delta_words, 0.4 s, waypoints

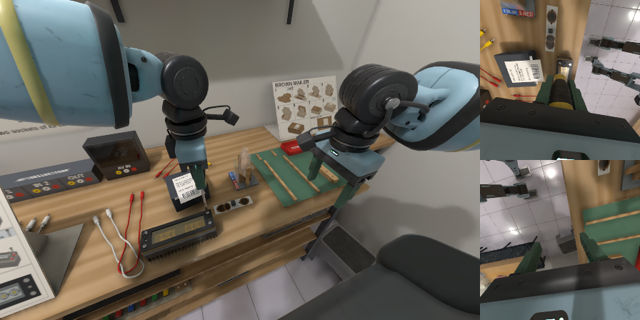R 195 281 243, 0 100 -1, -36 1 93, 75. L -92 267 261, 0 100 0, 25 0 -97, 29. Base. Head -21 39. Camera 472, 0 63 77, 100 0 0

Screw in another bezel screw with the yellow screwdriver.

R left 1 up 1 near 1 cw 1 L right 2 down 10 tipaway 0 close 29 B500500500 E500499
